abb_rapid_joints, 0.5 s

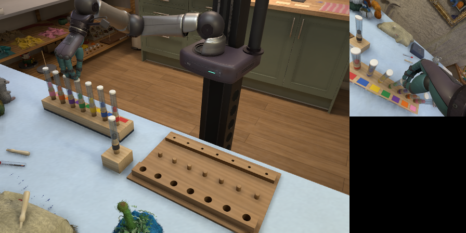R joints 68 96 118 90 -103 82 8, 593 -193 198, 0 0 -100, 99 16 0, 2, tips 15 39 124, 24 56 125, 6 56 126, -10 40 66, -22 39 59. Torso joints 764. Base. Camera 1062 639 666, -63 -52 -58, -64 77 1
MoveAbsJ [68.1,96.3,118.4,90.1,-103.0,81.7,8.1], vmax, fine, tool0;
g_MoveTo 2.5;
Set_thumb [15.3,38.6,124.5];
Set_index [24.2,55.7,125.2];
Set_middle [6.0,56.5,126.5];
Set_ring [-9.6,39.7,65.8];
Set_little [-21.5,39.3,59.3];
Set_torso [763.6];
Set_base [0.0,0.0,0.0];

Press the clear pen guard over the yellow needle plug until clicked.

MoveAbsJ [66.2,96.2,117.2,96.8,-104.9,82.3,16.7], vmax, fine, tool0;
g_MoveTo 2.0;
Set_thumb [15.6,38.8,124.5];
Set_index [23.4,55.5,125.6];
Set_middle [6.1,56.0,126.3];
Set_ring [-9.7,39.8,65.7];
Set_little [-21.4,39.3,59.4];
Set_torso [764.5];
Set_base [0.1,0.2,0.0];
